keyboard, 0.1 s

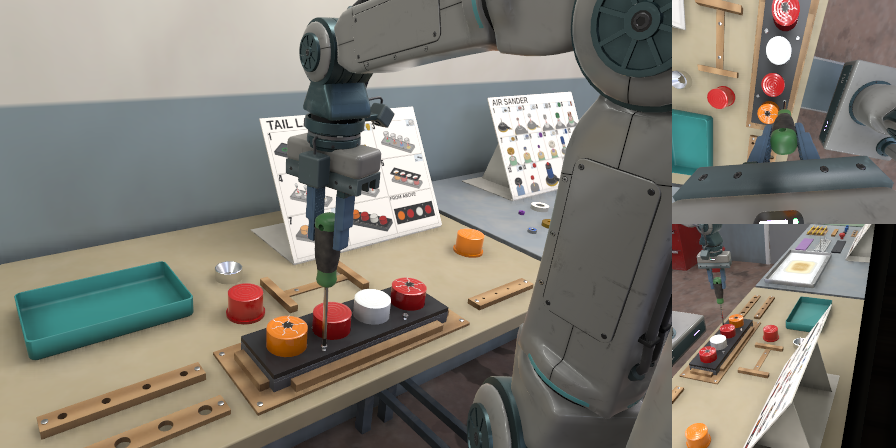R 6 274 602, 0 100 1, 78 1 -62, 31. Base. Camera 1351, 2 40 92, 100 -6 0

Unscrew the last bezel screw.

> q13 x31
